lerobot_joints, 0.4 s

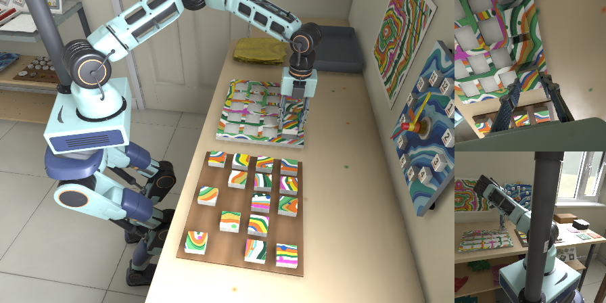R joints -24 64 -66 78 59 75 65, 610 -113 65, 0 0 -100, 95 -32 0, 47. Torso joints 298. Camera 270 -843 712, 13 70 -70, 98 -18 -1
{"j1.pos": -23.8, "j2.pos": 64.1, "j3.pos": -66.5, "j4.pos": 77.8, "j5.pos": 58.6, "j6.pos": 75.2, "j7.pos": 64.6, "grip.pos": 34, "t1.pos": 298.2}

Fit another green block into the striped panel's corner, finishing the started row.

{"j1.pos": -23.3, "j2.pos": 64.1, "j3.pos": -66.2, "j4.pos": 77.3, "j5.pos": 58.8, "j6.pos": 75.5, "j7.pos": 65.4, "grip.pos": 28, "t1.pos": 298.2}
